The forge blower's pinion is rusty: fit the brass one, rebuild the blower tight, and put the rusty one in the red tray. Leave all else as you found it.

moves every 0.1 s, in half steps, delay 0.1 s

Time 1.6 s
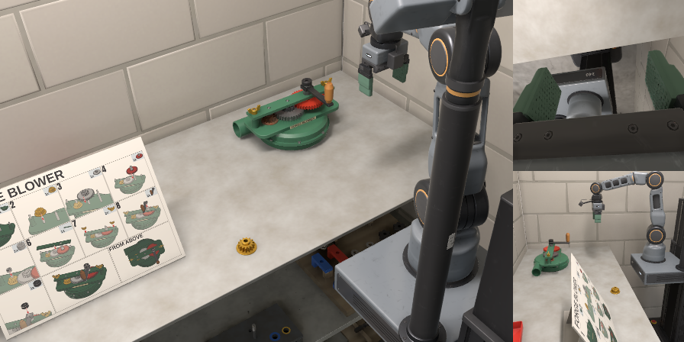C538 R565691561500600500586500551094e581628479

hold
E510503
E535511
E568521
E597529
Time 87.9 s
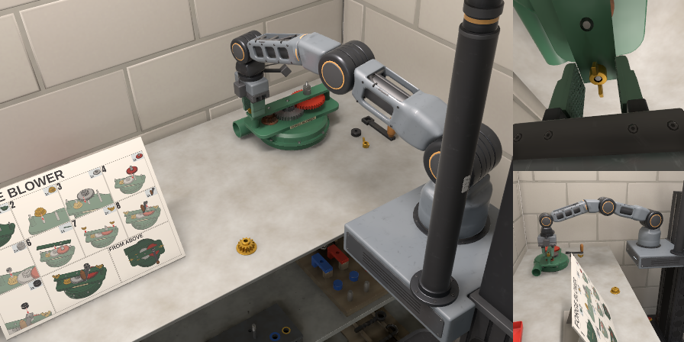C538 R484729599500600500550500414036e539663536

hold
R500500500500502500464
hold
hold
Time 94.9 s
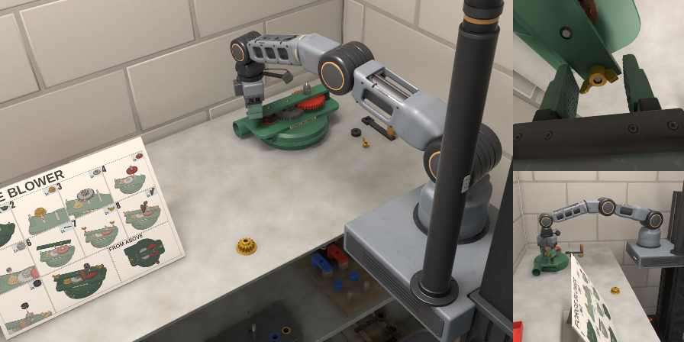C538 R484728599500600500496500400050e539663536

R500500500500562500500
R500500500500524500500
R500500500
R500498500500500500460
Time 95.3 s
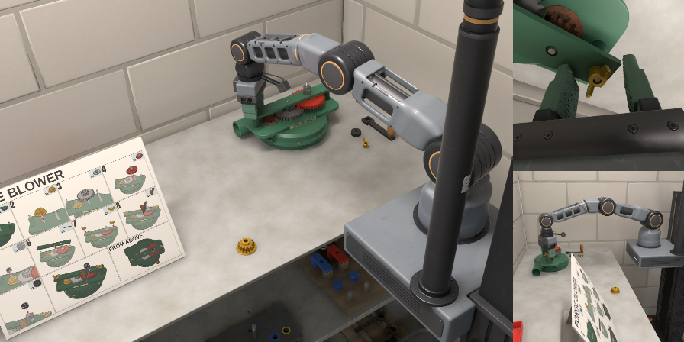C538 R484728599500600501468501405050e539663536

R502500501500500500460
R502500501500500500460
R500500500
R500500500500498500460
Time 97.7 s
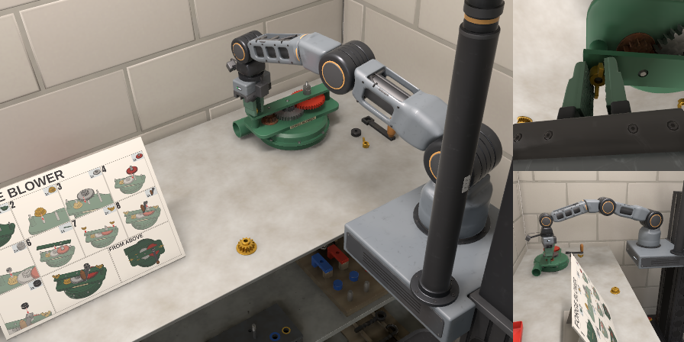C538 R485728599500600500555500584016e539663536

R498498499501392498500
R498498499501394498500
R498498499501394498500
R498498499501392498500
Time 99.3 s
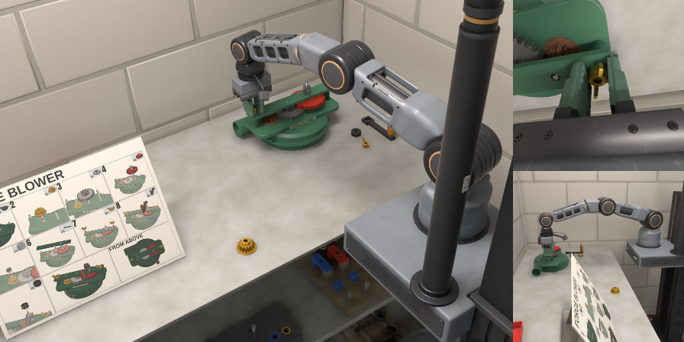C538 R484728599500600500413500451030e539663536

hold
hold
hold
hold
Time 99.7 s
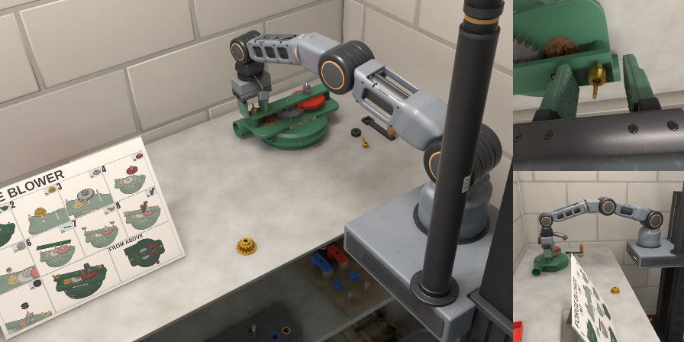C538 R484728599500600501413501451050e539662536

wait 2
R500500500500546500500
R500502500500594500500
R500502500500612500500
R500500500502612501500
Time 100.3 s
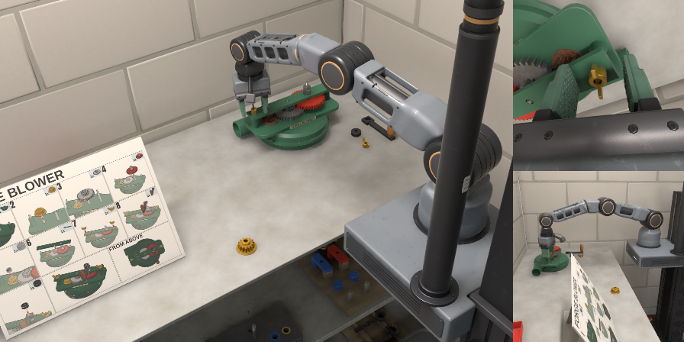C538 R484728599501600500400501502050e539663536

R502500501502614501500
R500500500500614500500
R500500500499614502500
R500500500500614500500
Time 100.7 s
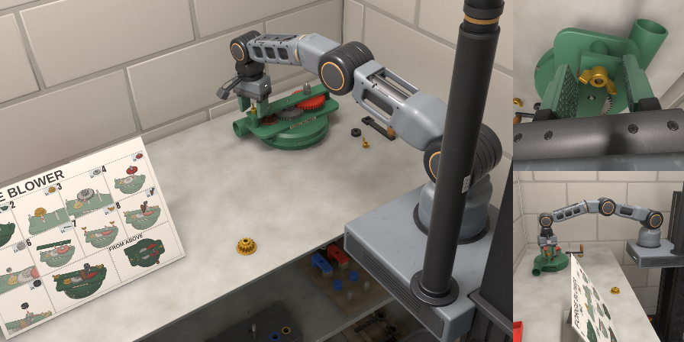C538 R484728599500600500435500576050e539663536

R502500501500614500500
R500500500500612500500
R500500500500612500500
R500500500502614501500
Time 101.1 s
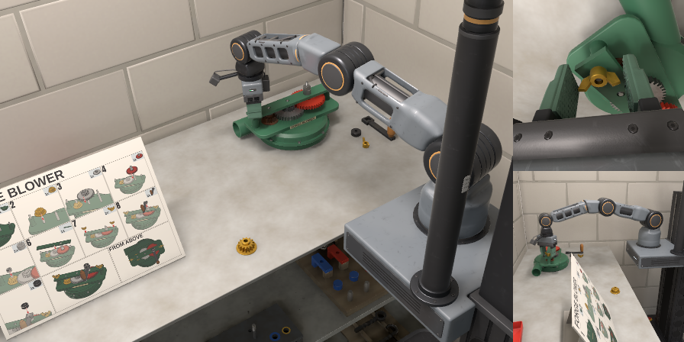C538 R484728599500600499513500599050e539664537

R500500500502614501500
R500500500500612500500
R500498500500612500500
R500500500500614500500
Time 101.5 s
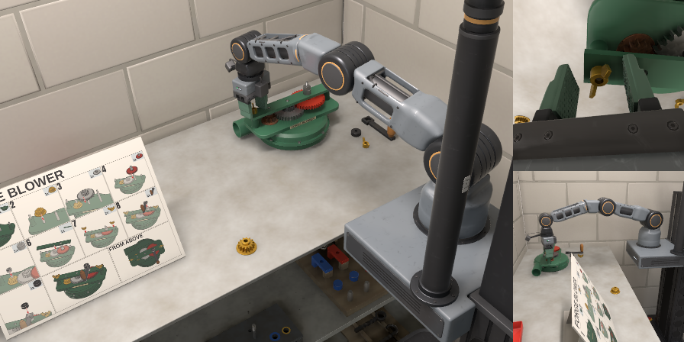C538 R484728599500600500582500557050e539663536

R500500500500614500500
R500500500502612501500
R500500500502612501500
R500500500501612503500
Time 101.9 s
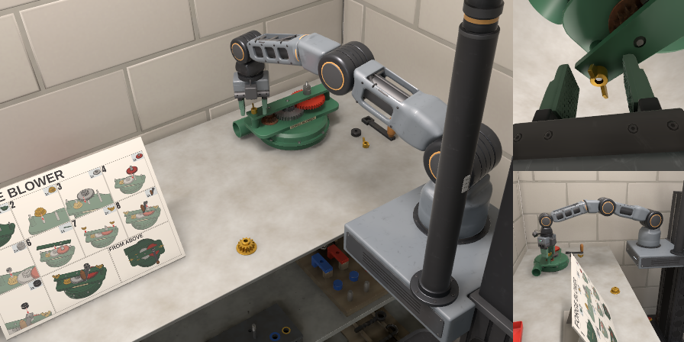C538 R484728599500600500597500477050e539663536

R500500500499614502500
R500498500500614500500
R500500500500612500500
R500500500500612500500
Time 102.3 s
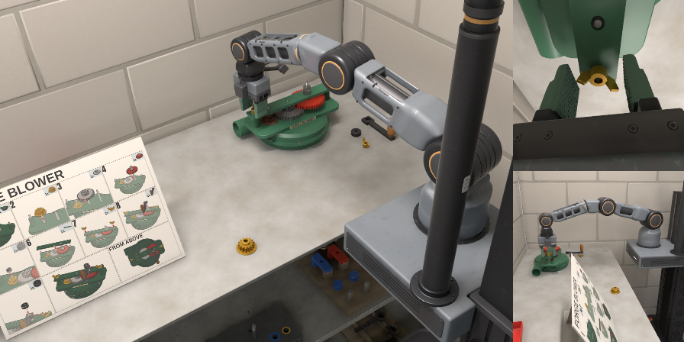C538 R484728599500600500548500412050e539663536

R500500500500614500500
R500500500502614501500
R500500500502614501500
R500498500500606500500
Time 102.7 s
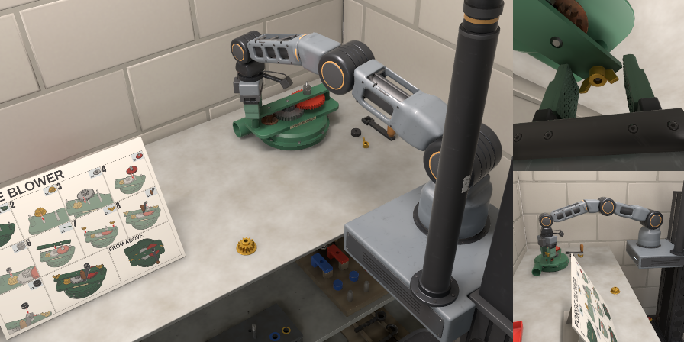C538 R484728599500600501467500406050e539662536

R500500500500566500500
R500500500500524500500
hold
R500500500500500500460
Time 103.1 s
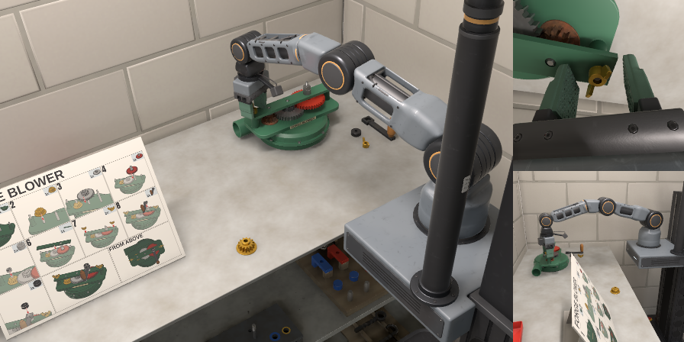C538 R484728599500600500440500420050e539663536

R500500500500500500460
R500500500500500500460
hold
R500500500500500500460
R500500500500500500462
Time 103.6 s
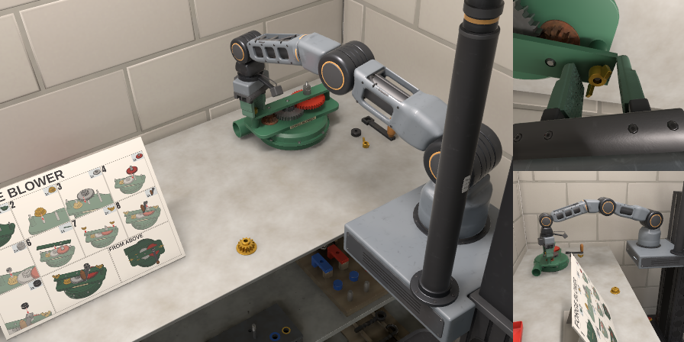C538 R484728599500600500440500420030e539663536

hold
hold
hold
hold
R501500498500492500500
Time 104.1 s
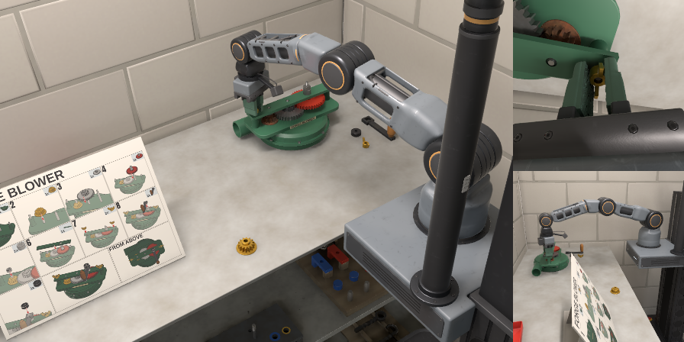C538 R484728599500600500440500420016e539663536

R501500498500452500500
R501498498500410500500
R501498498500390500500
R501498498500388500500
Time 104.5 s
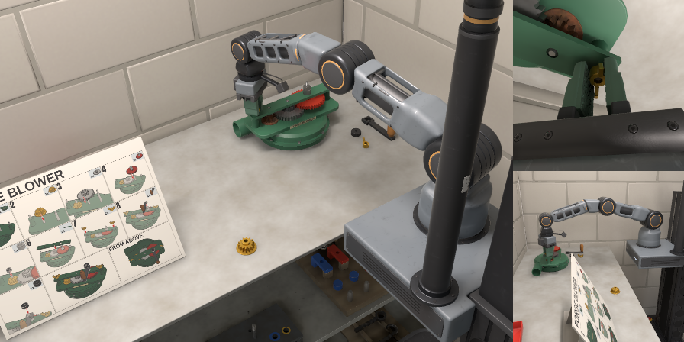C538 R484728599500600500479500402016e539662536

R501498498500386500500
R500498500500384500500
R500498500501384498500
R500498500501386498500
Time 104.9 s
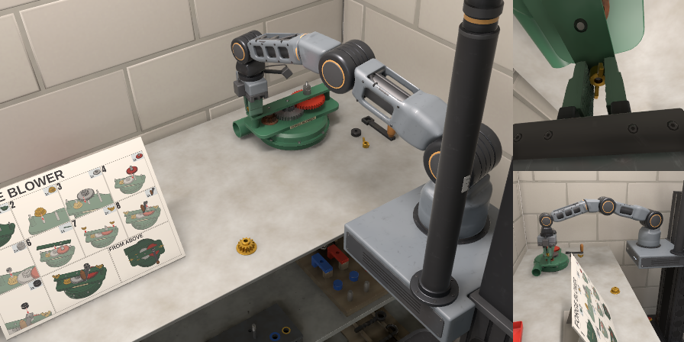C538 R484728599499600500559501420016e539662536

R500498500500388500500
R500498500500388500500
R500498500501386498500
R500498500501386498500
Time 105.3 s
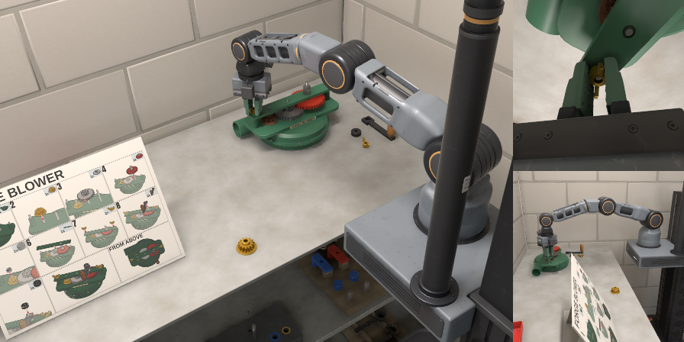C538 R484728599499600500599501490016e539662536

R498498499501388498500
R498498499501386498500
R498498499501386498500
R498498499501386498500
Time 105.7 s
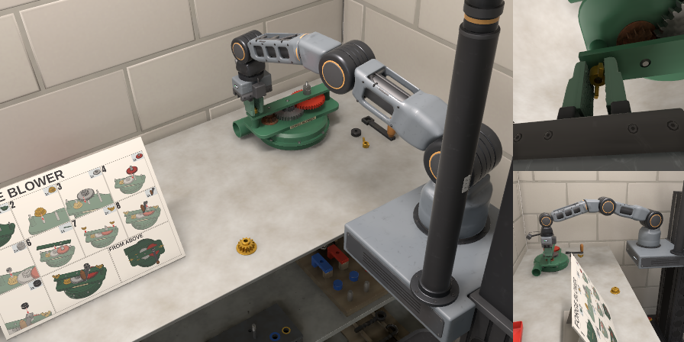C538 R485728599500600500574501568016e539662536

R498498499499388497500
R498498499499386497500
R498498499500386500500
R498498499500386500500
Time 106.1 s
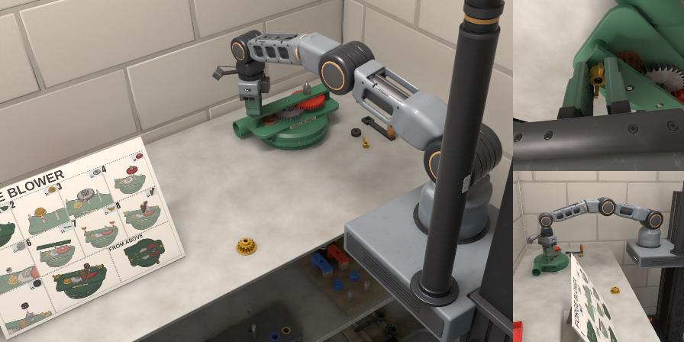C538 R485728599500600500499500600016e539663536

R498498499500388500500
R498498499500386500500
R498498499500386500500
R498498499500386500500
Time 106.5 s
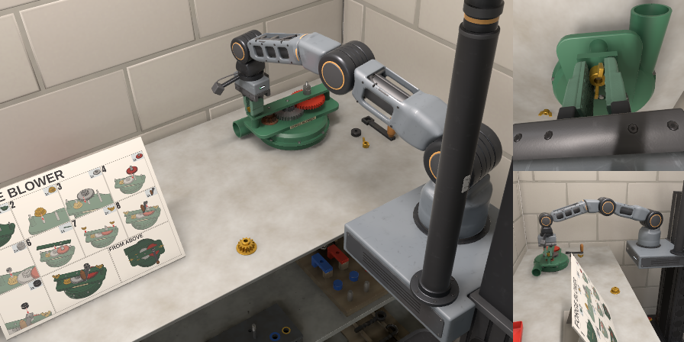C538 R485728599500600500425500567016e539663536

R498498499501386498500
R499498497501388498500
R499498497501388498500
R499498497501394498534
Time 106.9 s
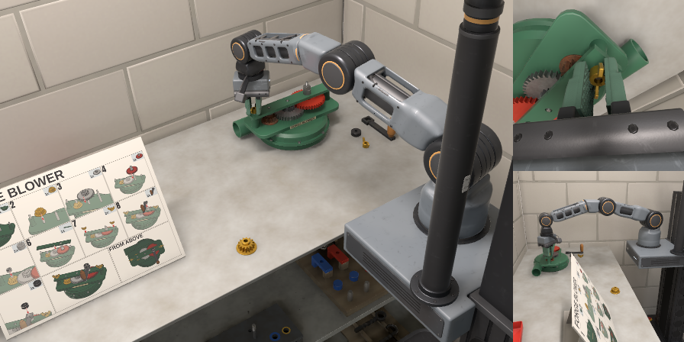C538 R484728599500600500401500490016e539662536

R499498497500432500500
R499498497500474500500
hold
hold
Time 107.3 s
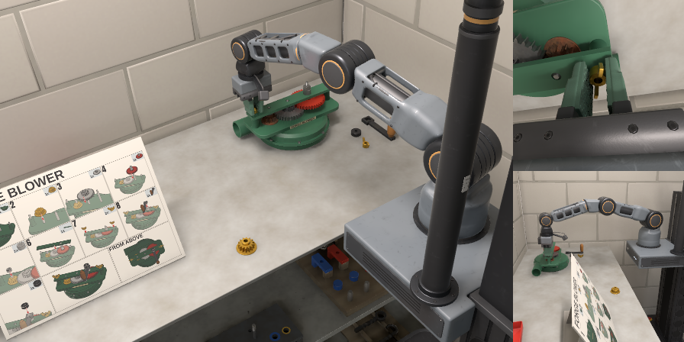C538 R484727599499600500413500451026e539662536

hold
hold
hold
hold
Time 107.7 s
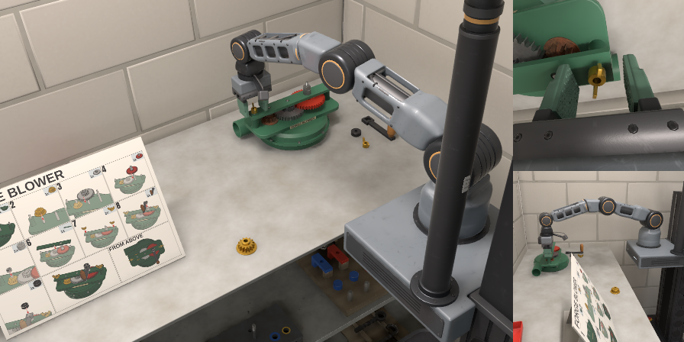C538 R484727599500600500413500451050e539662536

hold
R500502500500544500500
R500502500500586500500
R500500500500604500500
R500500500500604500500
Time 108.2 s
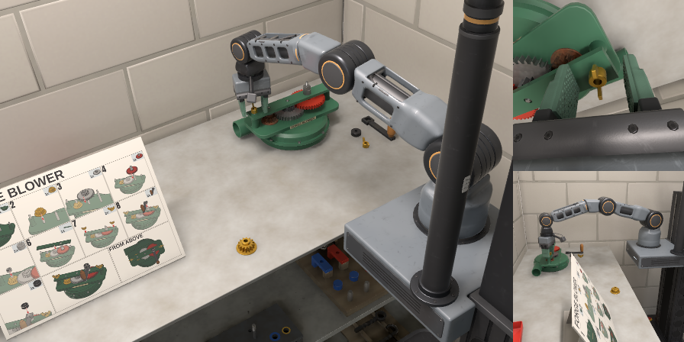C538 R484728599500600500400500499050e539662536

R500500500500604500500
R502500501500604500500
R502500501500606500500
R500500500500606500500
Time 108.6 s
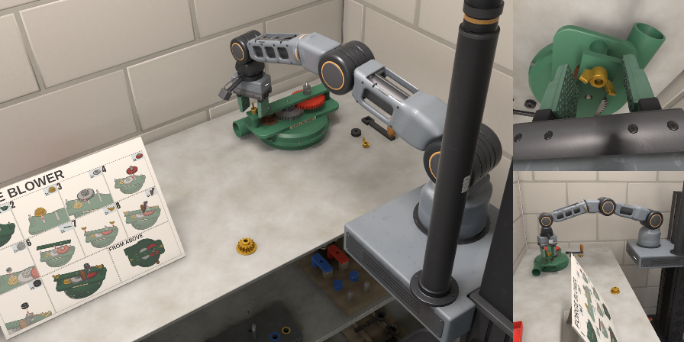C538 R485728599500600500428500570050e539663536

R500500500500604500500
R500500500500604500500
R500500500500606500500
R500500500500604500500
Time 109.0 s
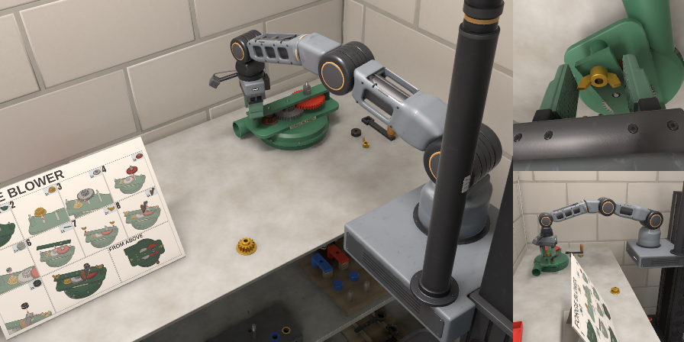C538 R484728599500600500497500600050e539663536

R500500500500604500500
R500500500500598500500
R500500500500562500500
R500500500500522500500
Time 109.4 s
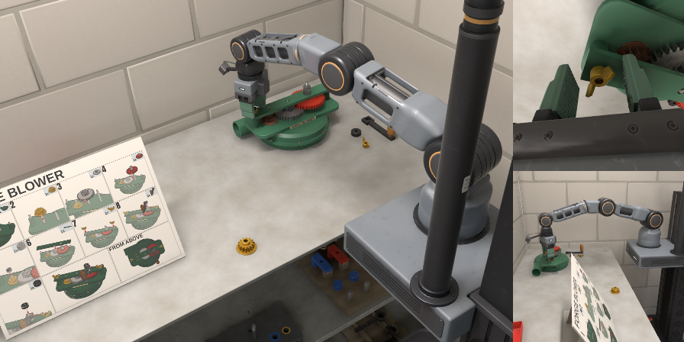C538 R484728599500600499558500581050e539664536

hold
R500500500500500500460
R500500500500500500460
R501500498500500500460
R501500498500500500460
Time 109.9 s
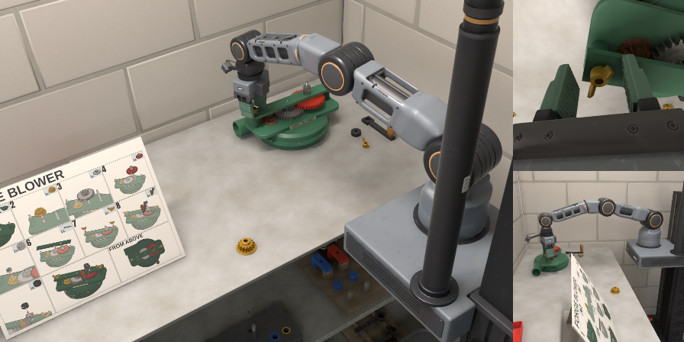C538 R484728599500600499560500580040e539663536

R500498500500500500464
hold
hold
hold
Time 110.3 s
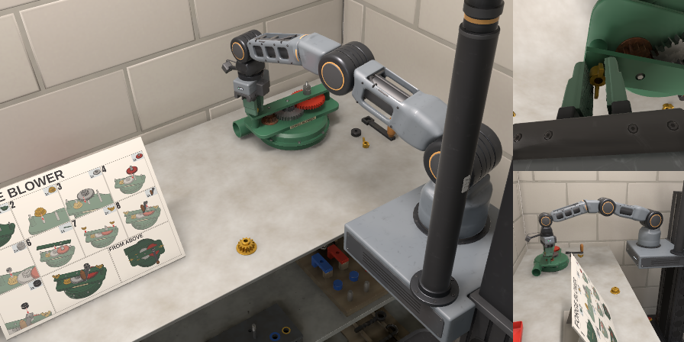C538 R485728599500600499560500580016e539663537

R498500499500492500500
R498498499500454500500
R498498499500412500500
R498498499500390500500
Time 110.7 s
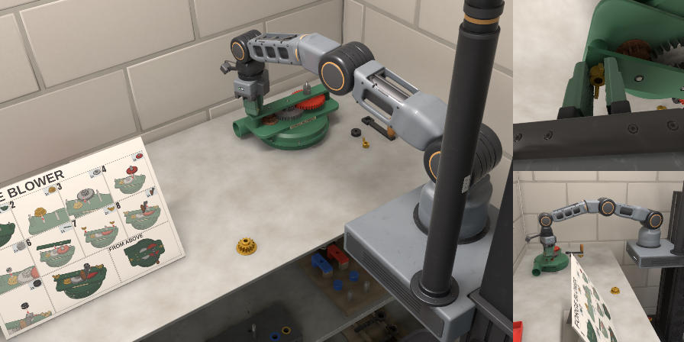C538 R485728599500600499540500591016e539663536

R498498499500386500500
R498496499500384500500
R498496499500386500500
R498496499500386500500
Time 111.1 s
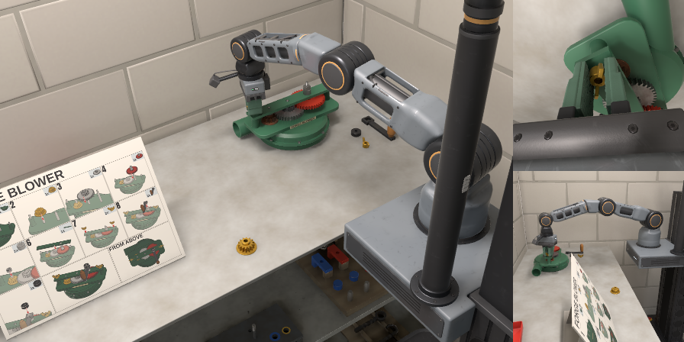C538 R485728599500600500460500591016e539663536

R498496499500386500500
R498496499500386500500
R500496500500394500500
R500498500500432500500
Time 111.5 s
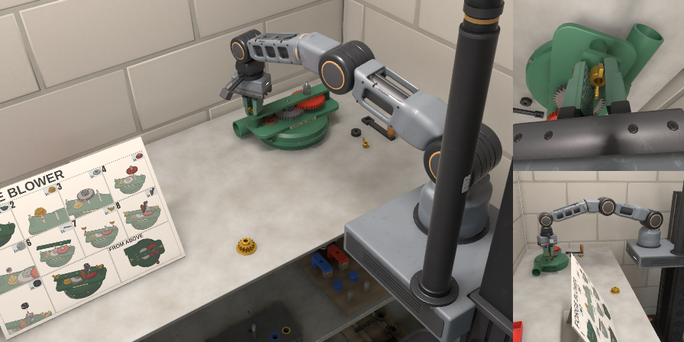C538 R484727599500600500405500532016e539663536

hold
hold
R498498499500500500500
hold
hold
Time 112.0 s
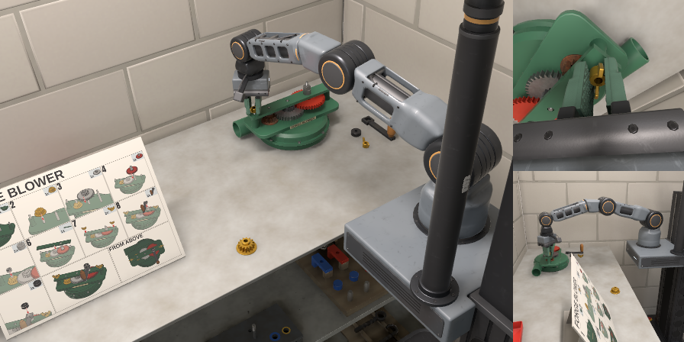C538 R484727599500600500401500512016e539663536

R501490498
R502480497500502500500
R509474485500508500500
R518482466500516500500
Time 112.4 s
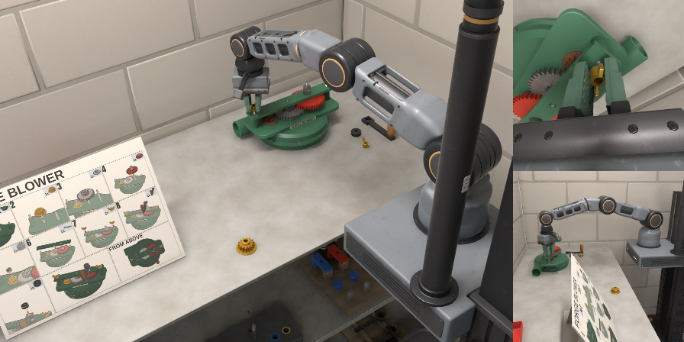C538 R485724598500600500401500515016e540658535

R530502446500526500500
R540526428498534499500
R544546426498538499500
R542558430500536500500
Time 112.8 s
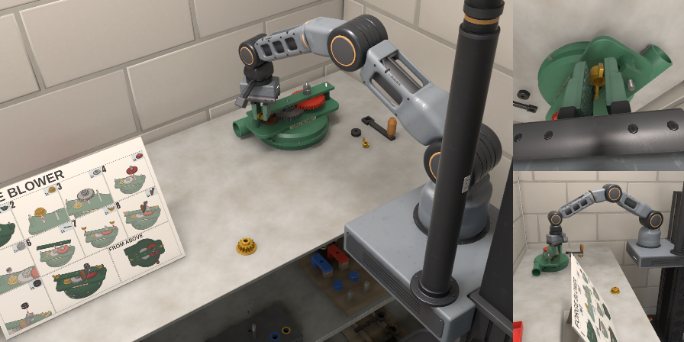C538 R493728584500600500407500537016e544642528

R535570437500530500500
R531578444498526499500
R525582459498520499500
R517582471500514500500
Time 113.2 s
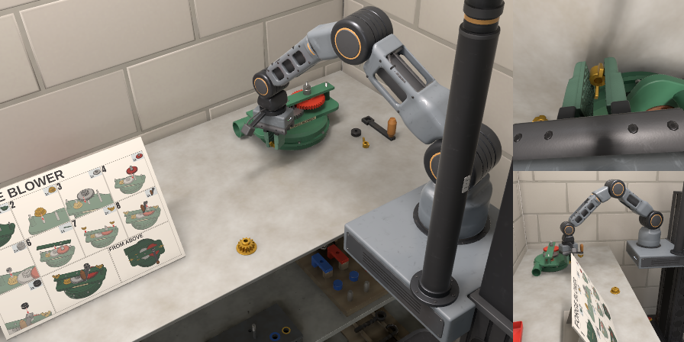C538 R499744573500600500416500555016e544640526

R509568485500508500500
R503548495
R500530500
R501518498
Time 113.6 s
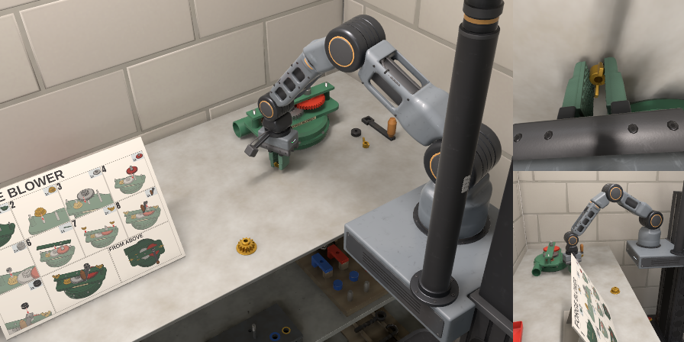C538 R501756570501600500419500558016e542645528

R500508500
hold
hold
R500500500
hold
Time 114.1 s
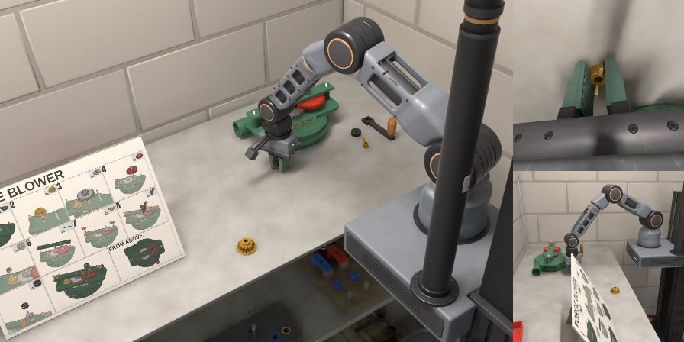C538 R501756570501600500418500558016e541646528

hold
hold
R500500500500500500520
hold
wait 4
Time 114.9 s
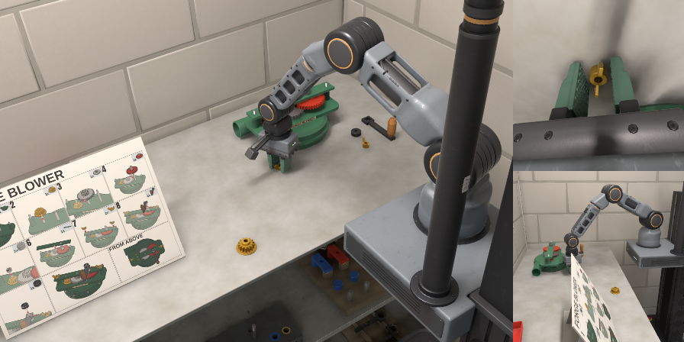C538 R501757570501600500418500558035e541646528

hold
hold
R500492500
R500470500
R501446503500502500500
